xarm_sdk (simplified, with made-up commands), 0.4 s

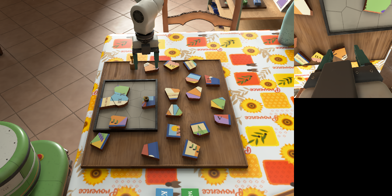R 670 179 59, -1 0 -100, -100 -9 1, 70. Base. Camera 730 -780 759, -5 74 -68, 100 3 -4
arm.set_servo_cartesian([670.1, 178.6, 59.0, 179.6, -0.1, -84.6])
arm.set_gripper_position(633)
base.move(0.0, 0.0, 0.0)

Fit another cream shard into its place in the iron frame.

arm.set_servo_cartesian([689.8, 203.2, 47.9, 180.0, 0.0, -81.1])
